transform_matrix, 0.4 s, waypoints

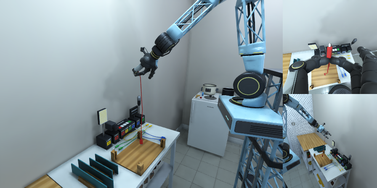R 683 -32 548, 63 -34 -70, -48 -88 -1, 0, tips 0 -14 157, 30 94 177, 0 8 159, -30 95 177. Camera 382 921 710, 27 -92 -28, -96 -29 1
matrix: 0.610 -0.477 0.633 0.683 -0.338 -0.879 -0.337 -0.032 0.717 -0.008 -0.697 0.548; gripper: 0.000; thumb: 0.000 -0.014 0.157; index: 0.030 0.094 0.177; middle: 0.000 0.008 0.159; ring: -0.030 0.095 0.177

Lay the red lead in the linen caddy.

matrix: 0.636 -0.481 0.604 0.684 -0.358 -0.877 -0.321 -0.016 0.684 -0.012 -0.730 0.454; thumb: 0.000 -0.004 0.152; index: 0.030 0.088 0.179; middle: 0.000 -0.009 0.149; ring: -0.030 0.088 0.179
